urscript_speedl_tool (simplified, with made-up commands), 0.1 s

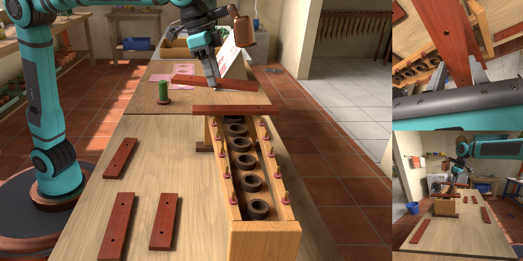R 47 239 713, 30 95 -8, 26 0 97, 43. Camera 506, 0 48 88, 100 0 0

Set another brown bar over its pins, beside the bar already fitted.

speedl(in_tool([-0.085, -0.079, 0.149, -0.18, -0.04, -0.49]), a=5)
rq_move(177)
